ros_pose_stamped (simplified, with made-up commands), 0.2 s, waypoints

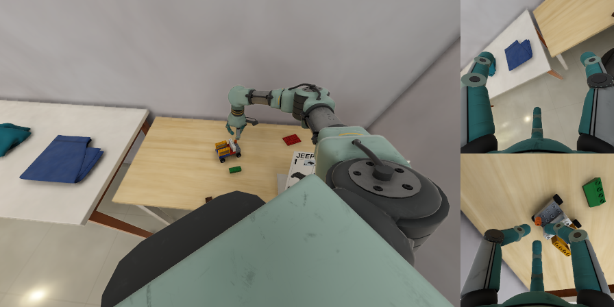R 551 -368 124, 2 -1 -100, -10 99 -1, 28, tips 0 -21 146, 20 11 147, -19 10 146. L 346 465 495, 66 -35 -66, -56 -82 -12, 142, tips 0 82 147, 71 -41 147, -71 -41 147. Base. Head -32 55. Camera 86 -37 756, 49 -30 -82, -53 -85 0
right_pose: {position: {x: 0.5510, y: -0.3679, z: 0.1239}, orientation: {x: -0.051, y: 0.999, z: -0.006, w: 0.008}}
right_gripper: {position: 0.0276}
right_thumb: {thumb_x: 0.0000, thumb_y: -0.0214, thumb_z: 0.1461}
right_index: {index_x: 0.0195, index_y: 0.0112, index_z: 0.1469}
right_middle: {middle_x: -0.0188, middle_y: 0.0104, middle_z: 0.1462}
left_pose: {position: {x: 0.3465, y: 0.4646, z: 0.4955}, orientation: {x: 0.864, y: -0.291, z: 0.405, w: 0.067}}
left_gripper: {position: 0.1421}
left_thumb: {thumb_x: 0.0000, thumb_y: 0.0820, thumb_z: 0.1466}
left_index: {index_x: 0.0711, index_y: -0.0411, index_z: 0.1465}
left_middle: {middle_x: -0.0711, middle_y: -0.0411, middle_z: 0.1465}
base: {forward: 0.0000, left: 0.0000, turn_left: 0.000}
head: {pan: -0.558, tilt: 0.958}

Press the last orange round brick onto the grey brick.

right_pose: {position: {x: 0.5505, y: -0.3682, z: 0.1408}, orientation: {x: -0.051, y: 0.999, z: -0.006, w: 0.008}}
right_gripper: {position: 0.0282}
right_thumb: {thumb_x: 0.0000, thumb_y: -0.0215, thumb_z: 0.1461}
right_index: {index_x: 0.0194, index_y: 0.0112, index_z: 0.1469}
right_middle: {middle_x: -0.0189, middle_y: 0.0105, middle_z: 0.1461}
left_pose: {position: {x: 0.3462, y: 0.4646, z: 0.4955}, orientation: {x: 0.864, y: -0.291, z: 0.405, w: 0.067}}
base: {forward: -0.0001, left: -0.0001, turn_left: 0.000}
